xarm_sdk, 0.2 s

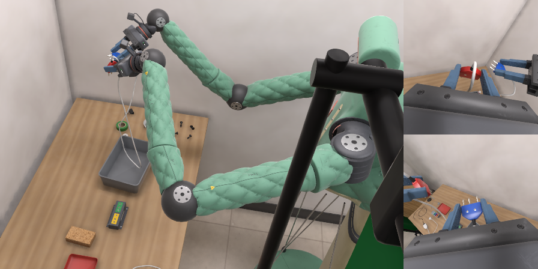R 1012 16 651, 55 67 -51, 78 -63 0, 45. L 966 134 689, 86 -19 -47, -21 -98 0, 45. Camera 278 1291 1675, 19 -68 -71, -94 -34 7
right.set_servo_cartesian([1011.5, 16.4, 651.2, 179.8, -59.6, 51.0])
right.set_gripper_position(346)
left.set_servo_cartesian([966.3, 133.5, 688.6, 179.7, -61.8, -12.2])
left.set_gripper_position(347)

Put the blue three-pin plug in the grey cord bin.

right.set_servo_cartesian([990.1, 20.0, 602.2, 180.2, -58.2, 52.8])
right.set_gripper_position(269)
left.set_servo_cartesian([957.1, 153.7, 663.1, 180.2, -61.3, -12.6])
left.set_gripper_position(270)
